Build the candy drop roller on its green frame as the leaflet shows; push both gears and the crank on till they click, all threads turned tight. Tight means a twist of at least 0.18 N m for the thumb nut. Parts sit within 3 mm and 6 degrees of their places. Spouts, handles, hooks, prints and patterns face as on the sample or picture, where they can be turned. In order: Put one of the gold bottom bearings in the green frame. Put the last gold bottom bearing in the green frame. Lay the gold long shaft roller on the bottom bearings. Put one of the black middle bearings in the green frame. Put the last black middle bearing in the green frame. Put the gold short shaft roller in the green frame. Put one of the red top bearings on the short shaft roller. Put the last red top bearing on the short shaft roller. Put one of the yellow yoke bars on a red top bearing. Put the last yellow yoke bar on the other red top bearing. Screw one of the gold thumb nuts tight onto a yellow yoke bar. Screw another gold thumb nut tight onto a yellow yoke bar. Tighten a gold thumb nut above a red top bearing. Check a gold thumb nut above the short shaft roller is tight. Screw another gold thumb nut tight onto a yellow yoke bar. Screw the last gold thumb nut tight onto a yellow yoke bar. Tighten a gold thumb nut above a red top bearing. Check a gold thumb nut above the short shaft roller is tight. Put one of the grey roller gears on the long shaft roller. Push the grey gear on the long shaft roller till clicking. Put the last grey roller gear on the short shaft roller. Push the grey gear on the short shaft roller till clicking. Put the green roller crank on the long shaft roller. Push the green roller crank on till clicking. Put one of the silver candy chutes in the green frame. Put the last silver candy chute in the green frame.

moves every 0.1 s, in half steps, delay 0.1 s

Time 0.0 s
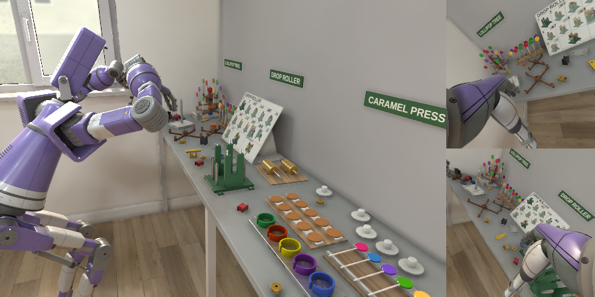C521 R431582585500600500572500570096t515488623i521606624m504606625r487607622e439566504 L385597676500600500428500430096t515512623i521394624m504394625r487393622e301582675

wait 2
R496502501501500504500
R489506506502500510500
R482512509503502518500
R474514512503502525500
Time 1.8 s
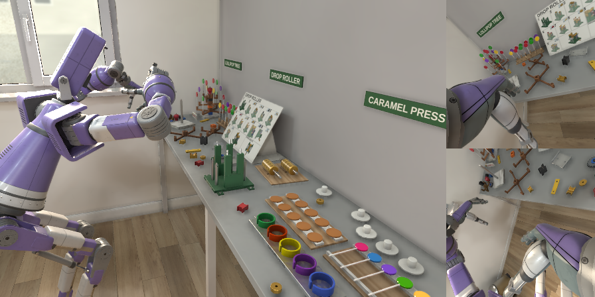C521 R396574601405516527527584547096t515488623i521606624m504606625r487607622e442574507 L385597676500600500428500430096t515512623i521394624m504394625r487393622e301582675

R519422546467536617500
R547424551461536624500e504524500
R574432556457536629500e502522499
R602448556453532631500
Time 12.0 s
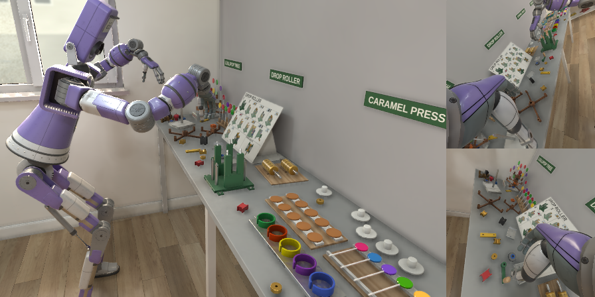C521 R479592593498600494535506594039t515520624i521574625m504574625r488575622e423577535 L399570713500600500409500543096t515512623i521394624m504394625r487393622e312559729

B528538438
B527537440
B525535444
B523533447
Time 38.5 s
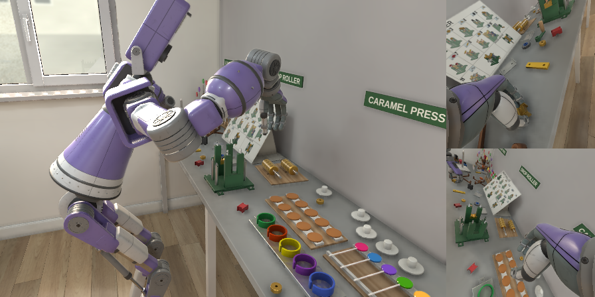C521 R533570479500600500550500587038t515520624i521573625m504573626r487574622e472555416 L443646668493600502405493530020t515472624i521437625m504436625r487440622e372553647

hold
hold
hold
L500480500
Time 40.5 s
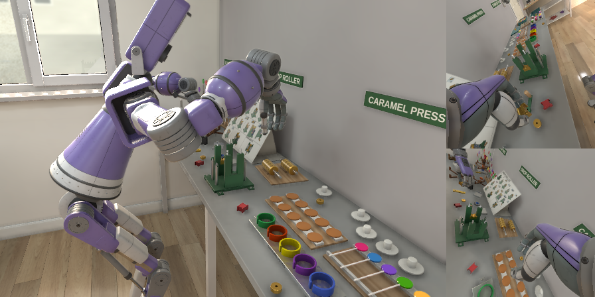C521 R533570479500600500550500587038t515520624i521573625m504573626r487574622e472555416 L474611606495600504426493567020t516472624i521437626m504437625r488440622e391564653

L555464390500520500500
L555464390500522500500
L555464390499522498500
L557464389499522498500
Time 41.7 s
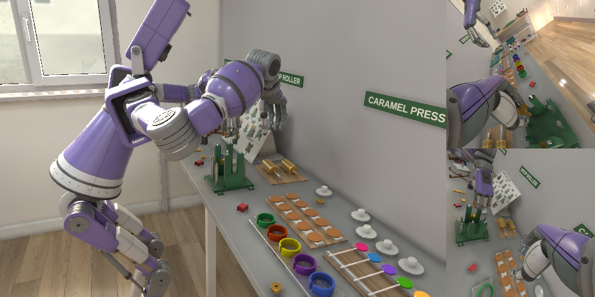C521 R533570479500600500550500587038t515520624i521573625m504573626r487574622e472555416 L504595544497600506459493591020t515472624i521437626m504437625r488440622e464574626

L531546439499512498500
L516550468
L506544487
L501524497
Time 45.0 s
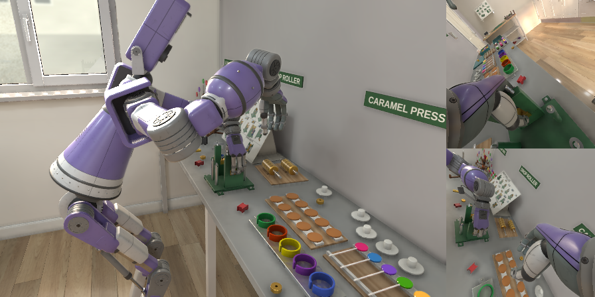C521 R533570479500600500550500587038t515520624i521573625m504573626r487574622e472555416 L509629533497600506469493595020t515472624i520437626m504437625r488440622e466591615

hold
Lt499491497i500506498m500502499r500502499
Lt500499500i500501500m500501500r500501500
Lt500501500i500499500m500499500r500499500
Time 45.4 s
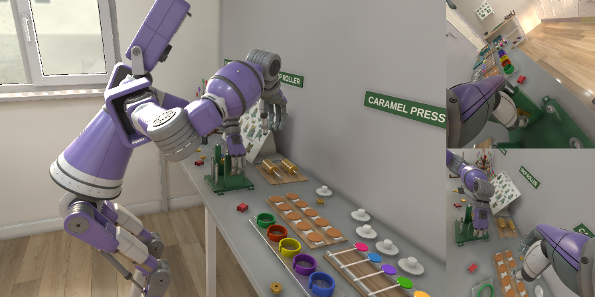C521 R533570479500600500550500587038t515520624i521573625m504573626r487574622e472555416 L509629533497600506469493595021t514473624i521437626m504436625r487440622e466591615

Lt500501500i500499500m500498500r500498500
Lt500502500i500498500m500498500r500498500
Lt500502500i500498500m500497500r500498500
Lt500507500i500491499m500493500r501493499
Lt501505500m500493500r501487499
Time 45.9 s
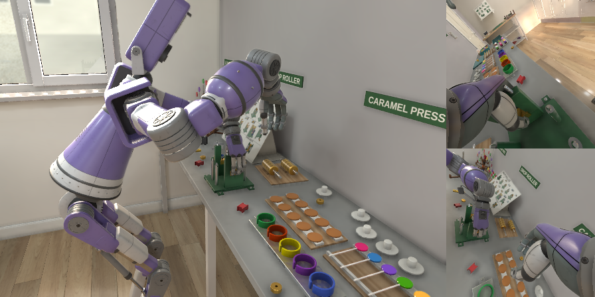C521 R533570479500600500550500587038t515520624i521573625m504573626r487574622e472555416 L509629533497600507469493595026t514475624i521434626m504434625r487437622e466591615

Li500495500r500490500
Lr500495500
hold
hold
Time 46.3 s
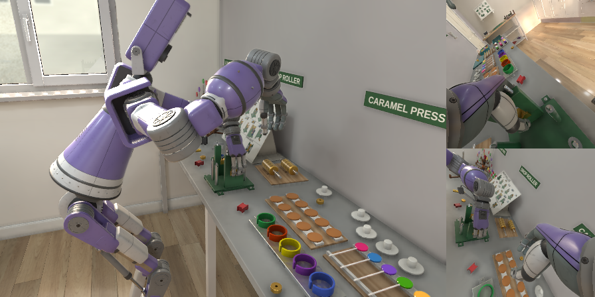C521 R533570479500600500550500587038t515520624i521573625m504573626r487574622e472555416 L509629533497600507469493595038t515480624i521427626m504427625r488426621e466591615

L500490500
L500470500
L502442499
L502418499
L499402498
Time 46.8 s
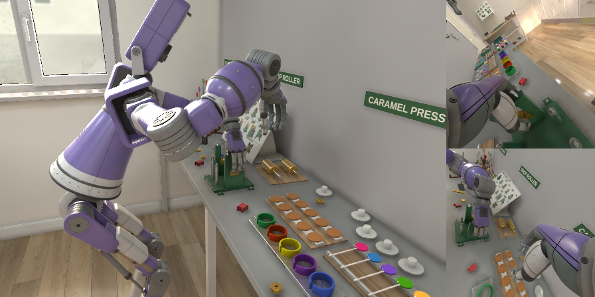C521 R533570479500600500550500587038t515520624i521573625m504573626r487574622e472555416 L509623533497600506469493595038t515480624i521427626m504427625r488426621e467588615

L500396500
L500406500
L500428500e516452496
L500456500
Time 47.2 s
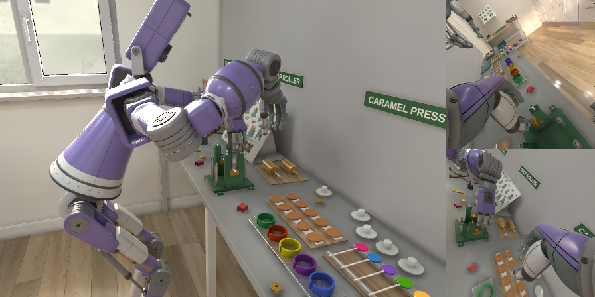C521 R533570479500600500550500587038t515520624i521573625m504573626r487574622e472555416 L509603533498600506469493595038t515480624i521427626m504427625r488426621e471578614

hold
L500496500
hold
hold
L510502509500490500500t500504500i500495500m500495500r500496500
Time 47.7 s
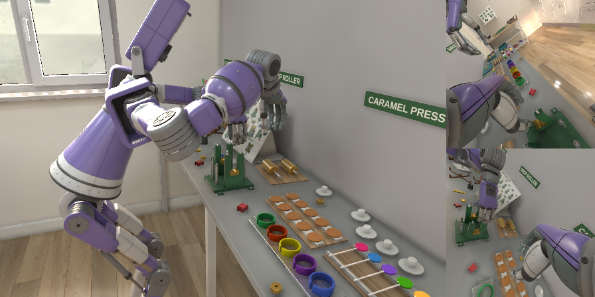C521 R533570479500600500550500587038t515520624i521573625m504573626r487574622e472555416 L509597533497600507469493595038t515480624i521427626m504427625r488426621e472574614

L522504519500478500500t500510500i500490500m500490500r500490500
L539508535499462498500t500510500i500490500m500490500r500490500
L550514543497452499500
L557520549497444499500
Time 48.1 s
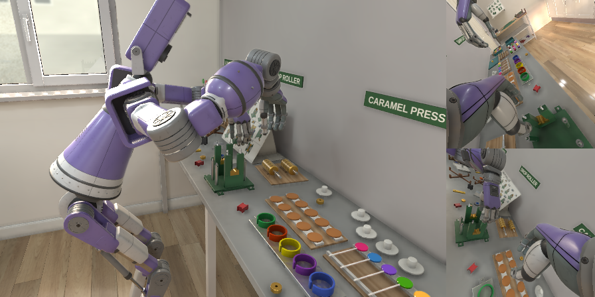C521 R533570479500600500550500587038t515520624i521573625m504573626r487574622e472555416 L513598536497600506456493589055t515488624i521418626m504418625r488417622e471574616

L558526551497440499500
L558530553499438496500
L561534554499438496500
L561538554500438496500
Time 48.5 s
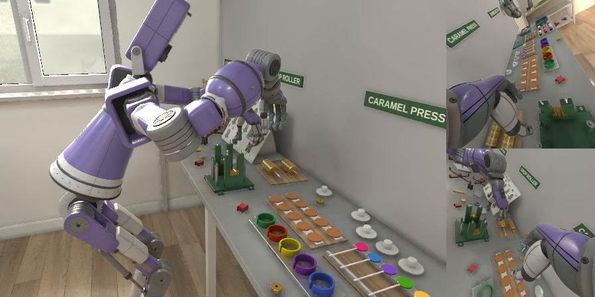C521 R533570479500600500550500587038t515520624i521573625m504573626r487574622e472555416 L525603546496600502424495564060t515491624i521416626m504416625r488415621e468576620

L561540554500440496500
L560544552500438496500
L560546552500438496500e504514488
L560546552500438496500e508512482
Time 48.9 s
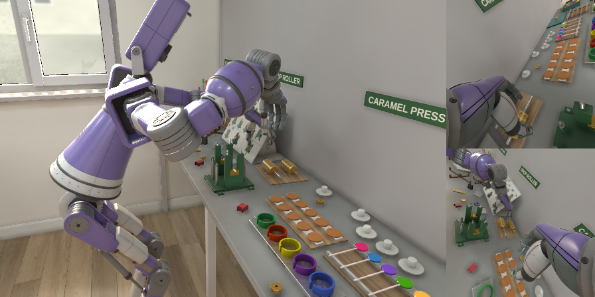C521 R533570479500600500550500587038t515520624i521573625m504573626r487574622e472555416 L537611557497600500404497526060t515491624i521416626m504416625r488415621e467580619

L558546551500440496500
L550550543501448497500
L539550535501460497500
L525548521501476497500
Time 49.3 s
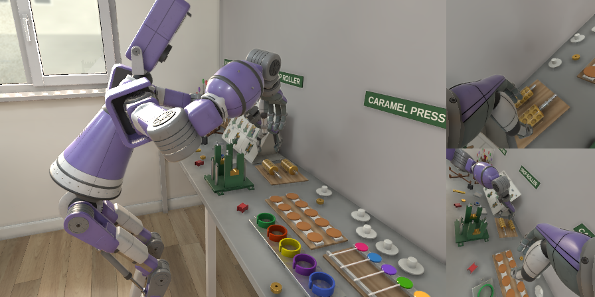C521 R533570479500600500550500587038t515520624i521573625m504573626r487574622e472555416 L549621567499600499401499485060t515491624i521416626m504416625r488415621e469583615

L509540507
L502524499502498499500
L500508500
L500500500500500500500
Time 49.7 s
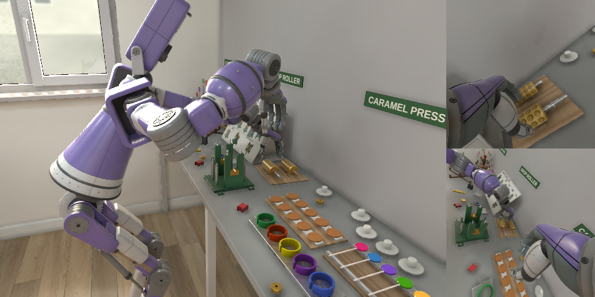C521 R533570479500600500550500587038t515520624i521573625m504573626r487574622e472555416 L552628570500600500403500474060t515491624i521416626m504416625r488415621e470586612

hold
L500502500
L498518501
L499538503500498500500
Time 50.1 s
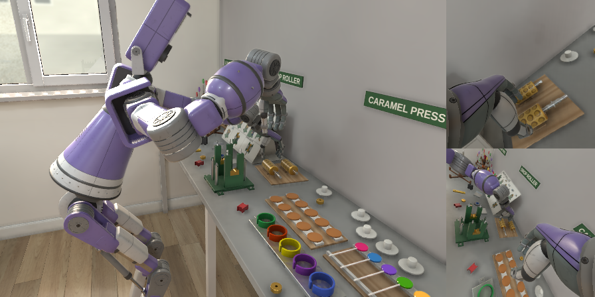C521 R533570479500600500550500587038t515520624i521573625m504573626r487574622e472555416 L552629570500600500403500474060t515491624i521416626m504416625r488415621e469587612

L500554504
L500558504e492520496
L499550503
L499534503
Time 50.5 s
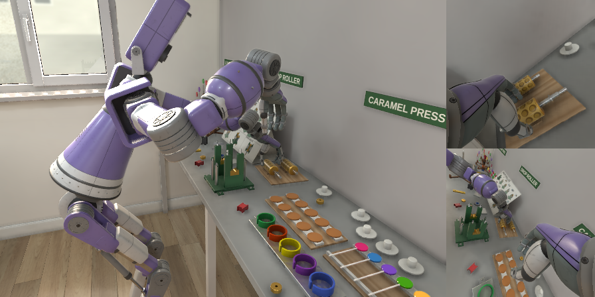C521 R533570479500600500550500587038t515520624i521573625m504573626r487574622e472555416 L552638571500600500404500473060t515491624i521416626m504416625r488415621e468591611

L500520500
hold
hold
hold
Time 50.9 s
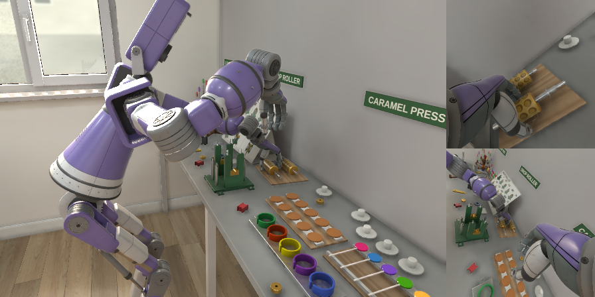C521 R533570479500600500550500587038t515520624i521573625m504573626r487574622e472555416 L552643571500600500404500473060t515491624i521416626m504416625r488415621e467593611

Lt500493500i500504500m500505500r500505500
hold
Li500504500m500505500r500505500
Lt500496500i500505500m500505500r500505500
Lt500496500i500505500m500505500r500505500
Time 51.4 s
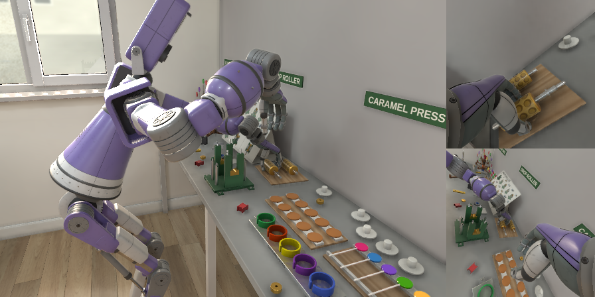C521 R533570479500600500550500587038t515520624i521573625m504573626r487574622e472555416 L552643571500600500404500473048t515484624i521420626m504421625r488420621e467592611

Li500505500m500505500r500505500
Lt500496500i500506500m500505500r500505500
Lt500496500i500506500m501500500r500505500
Lt500501500i501503500r500499500
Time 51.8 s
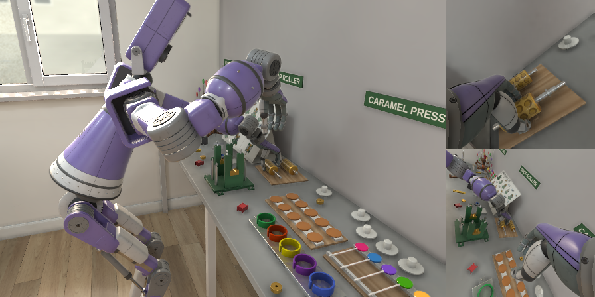C521 R533570479500600500550500587038t515520624i521573625m504573626r487574622e472555416 L552643571500600500404500473040t515481625i521427626m504426625r488426622e467592611

Lt501486497i500508498m500504499r500502500
Lt502472492i500515496m500509498r500504499
Lt503462486i499522493m500512496r500506499
Lt503463487
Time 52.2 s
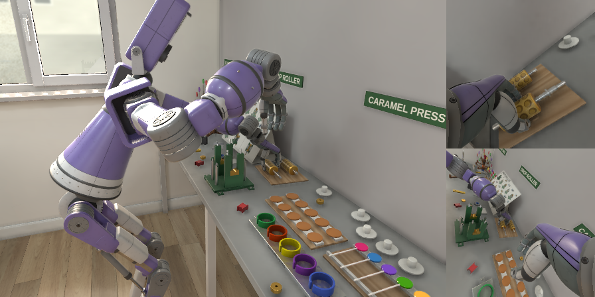C521 R533570479500600500550500587038t515520624i521573625m504573626r487574622e472555416 L552643571500600500404500473036t515479624i521428626m504427625r488426622e467592611

Lt503463487i499523493m500512496r500506499
hold
hold
hold
L500480500
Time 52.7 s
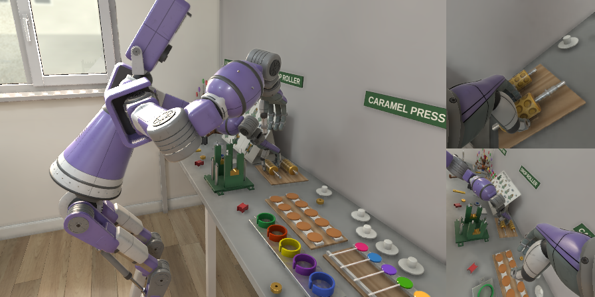C521 R533570479500600500550500587038t515520624i521573625m504573626r487574622e472555416 L552643571500600500404500474036t515479624i520428625m504428625r487427622e467593611

L498460501
L497430497499498498500
L491412493
L481396484500498500500e512458510
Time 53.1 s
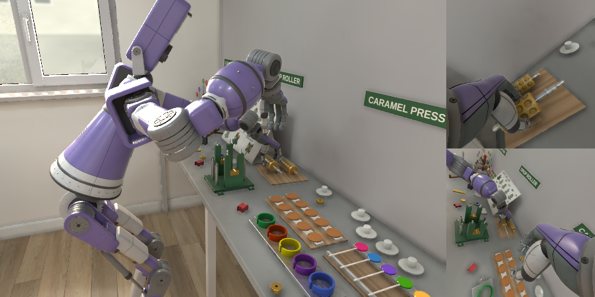C521 R534570479500600500550500587038t515520624i521573625m504573626r487574622e472555416 L551635571500600500404500473036t516479624i520428625m503428625r487428622e468591612

L469394473500496500500e512456510
L456394463500494500500e513460506
L443400455500494500500e513464500
L434408454500494500500e513466495
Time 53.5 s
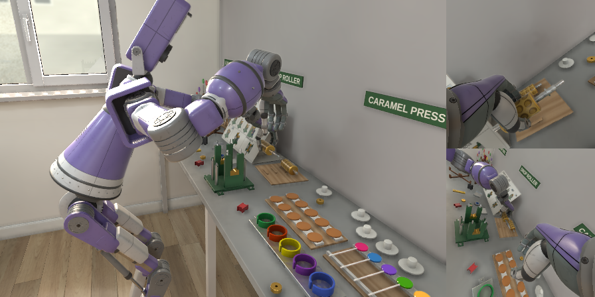C521 R534570479500600500550500587038t515520624i521573625m504573626r487574622e472555416 L544615565500600500405500470036t516479624i520428625m503428625r487428622e470583614

L427414453e514466493
L418428452501496502500e515452499
L409440451501496502500e514432503
L399458452t501462486m501511497r501505499e511422507
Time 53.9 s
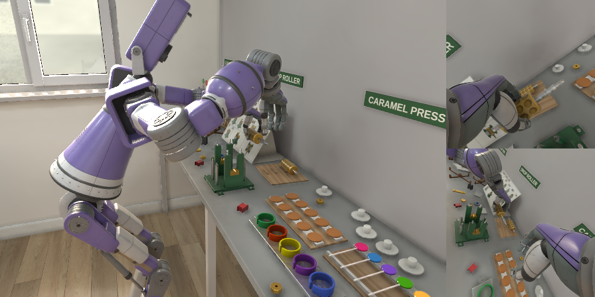C521 R534570479500600500550500587038t515520624i521573625m504573626r487574622e472555416 L529600556501600500406501467036t516479624i520428625m503428625r487428622e472576613

L396474456e508424505
L407496462e506434500
L427514472e505448492
L457526482499498503500e504464492
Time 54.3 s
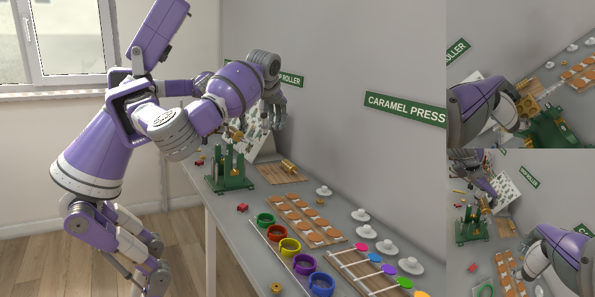C521 R533570479500600500550500587038t515520624i521573625m504573626r487574622e472555416 L509598548501600500406501466036t516479624i520428625m504428625r488428622e474562614

L482530492e501474497
L499516498e499484503
Le499490503
hold
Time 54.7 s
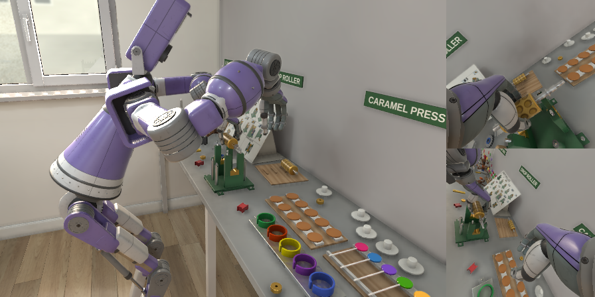C521 R534570479500600500550500587038t515520624i521573625m504573626r487574622e472555416 L506603546500600499406500466036t516479624i520428625m504428625r488428622e475557613

hold
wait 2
L500508500502502499500e500490500
L502524499504506500500t500462486e500482500
L502536499e501496497
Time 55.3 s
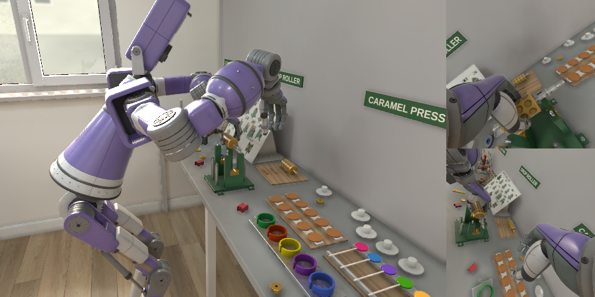C521 R533570479500600500550500587038t515520624i521573625m504573626r487574622e472555416 L506604546500600500406500466036t516479624i520428625m504428625r488428622e475556613

L500542500e501514497
L498548501e501526497
L500548500e501526497
L500540500e501524497
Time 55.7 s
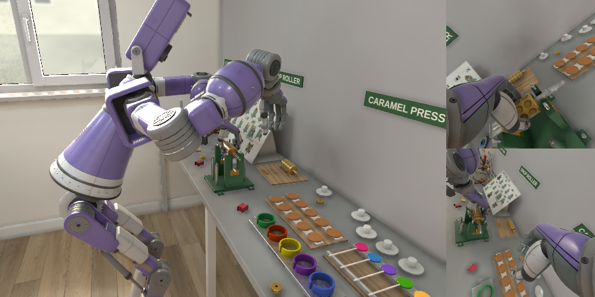C521 R533570479500600500550500587038t515520624i521573625m504573626r487574622e472555416 L506614546500600501405500468036t515479624i520429625m504428625r488427622e475558613

L500532500e500520500
L500516500e500512496
Le500500500
hold
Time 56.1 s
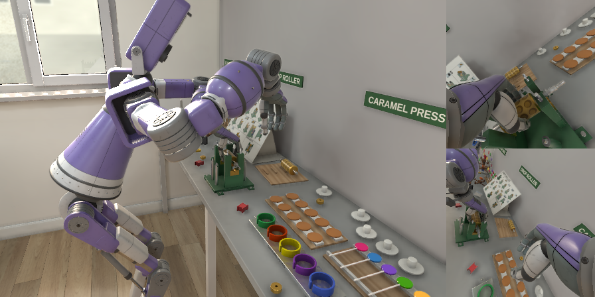C521 R533570479500600500550500587038t515520624i521573625m504573626r487574622e472555416 L506622546500600501405500468036t515479624i520429625m504428625r488427622e475563612

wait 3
L498492501
hold
hold
L500492500
hold
hold
L500496500
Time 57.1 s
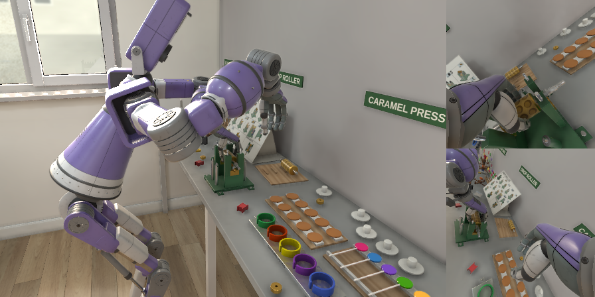C521 R533570479500600500550500587038t515520624i521573625m504573626r487574622e472555416 L506622546500600501405500468036t515479624i520429625m504428625r488427622e475563612

L500502500
L499506498
L497506499
L497504499
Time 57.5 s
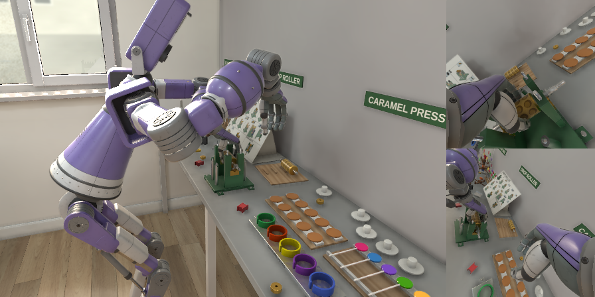C521 R533570479500600500550500587038t515520624i521573625m504573626r487574622e472555416 L506624546500600501405500468036t515479624i520429625m504428625r488427622e475564612

L498504501
L500504500
L500504500
L500502500
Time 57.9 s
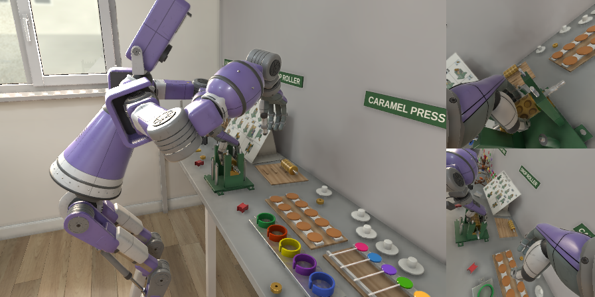C521 R533570479500600500550500587038t515520624i521573625m504573626r487574622e472555416 L506626546500600501405500468036t515479624i520429625m504428625r488427622e475565612

L500504500
L500504500
L499502498
L499498498
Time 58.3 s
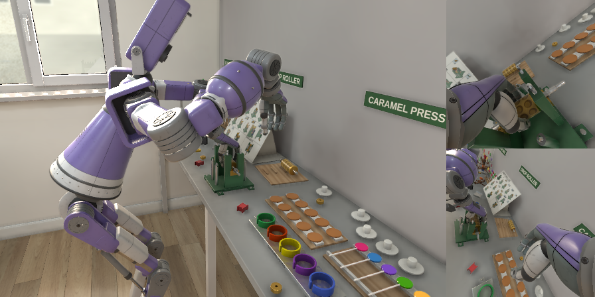C521 R533570479500600500550500587038t515520624i521573625m504573626r487574622e472555416 L506628546500600501405500468036t515479624i520429625m504428625r488427622e475567612

hold
hold
L501502502t500480495i500511497m501506498r500503499
Lt499500500i500501500m500501500r500500501
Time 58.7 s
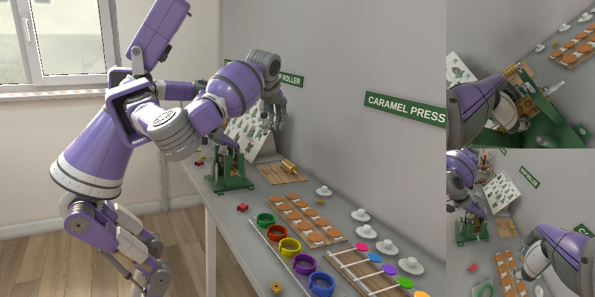C521 R533570479500600500550500587038t515520624i521573625m504573626r487574622e472555416 L506628546500600501405500468036t515479624i520429625m504428625r488428622e475567612

Lt500501500i500499500m500499500r500499500
L498498501t499501500i500498500m500498500r500498500
Lt499500500i500498500m500497500r500497500
Lt500501500i500497500m500497500r500496500
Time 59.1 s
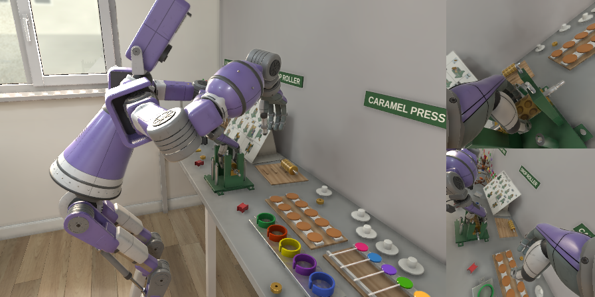C521 R533570479500600500550500587038t515520624i521573625m504573626r487574622e472555416 L506629546500600501405500468041t515483625i520426625m504426625r487426622e475567612

Lt500507499i500492500m500492500r500492500
Lt500508499i500491500m500492500r500492500
Lt500505500i501495500m500495500r500495500
hold
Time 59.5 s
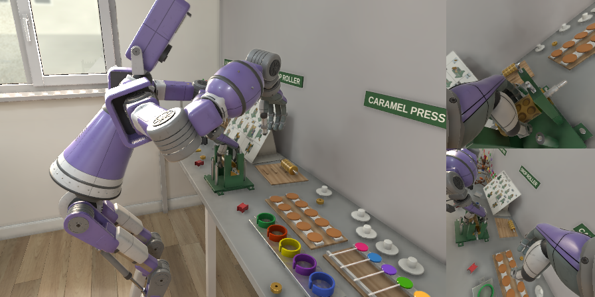C521 R533570479500600500550500587038t515520624i521573625m504573626r487574622e472555416 L506628546500600501405500468056t515490624i520418626m504418625r488420622e475567612

Lt500499500r500496499
hold
Lr500495500
Lr500494500
L503488501e502484499
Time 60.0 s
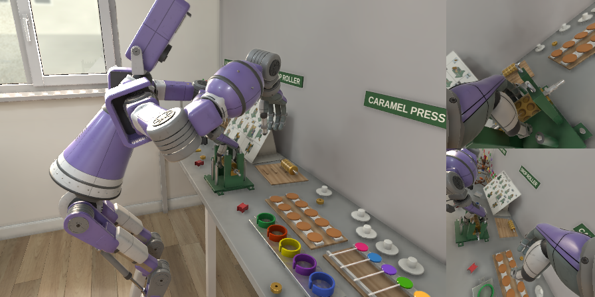C521 R533570479500600500550500587038t515520624i521573625m504573626r487574622e472555416 L506629546500600501405500468056t515489624i521418626m504418625r488420621e475567612

L503468501r500494500
L502440499
L500414500r500499500
L500400500r500502500e498440505
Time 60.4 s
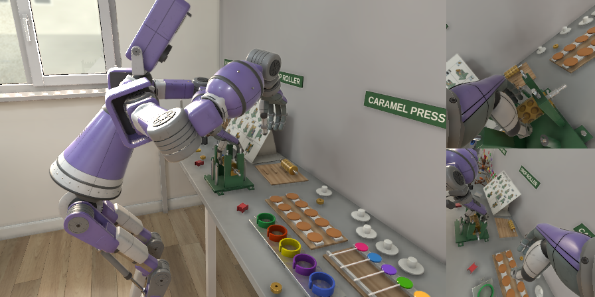C521 R533570479500600500550500587038t515520624i521573625m504573626r487574622e472555416 L506622546500600501405500468056t515489624i521418626m504418625r488414621e475563612

L499396498r500503500e497436499
L499406498e496438500
L499432498e493438498
L500458500e493448498
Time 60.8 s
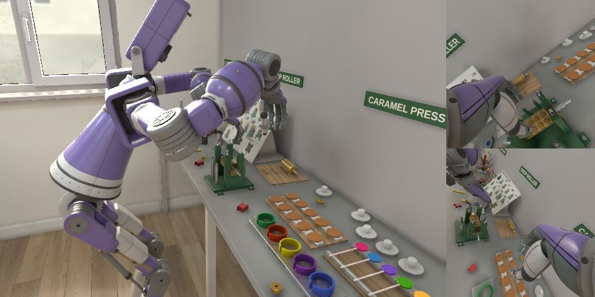C521 R533570479500600500550500587038t515520624i521573625m504573626r487574622e472555416 L506602546500600501405500468056t515489624i521418626m504418625r488416621e474551613

L500480500
hold
hold
hold
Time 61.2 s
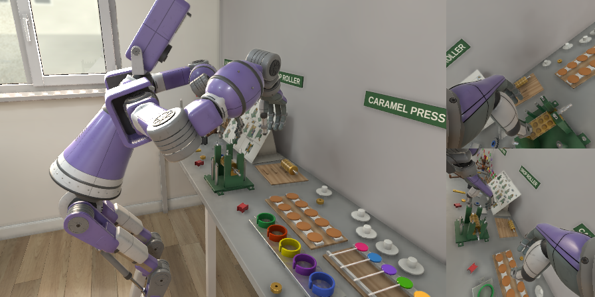C521 R533570479500600500550500587038t515520624i521573625m504573626r487574622e472555416 L506597546500600501405500468056t515489624i521418626m504418625r488417621e473544613

hold
hold
L500502500
hold
L500502500
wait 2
L494502519500496500500t500497500i500503500m500503500r500503500
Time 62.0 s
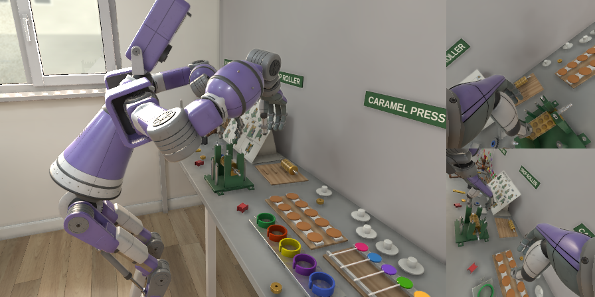C521 R533570479500600500550500587038t515520624i521573625m504573626r487574622e472555416 L506597546500600501405500468056t515489624i521418626m504418625r488417621e473545613

L490502542500492500500t500495500i500505500m500505500r500505500
L481504573500486500500t500495500i500505500m500505500r500505500
L476506595500480500500t500495500i500505500m500505500r500505500e452502571
L469510612500476500500t500496500r500504500e435506582
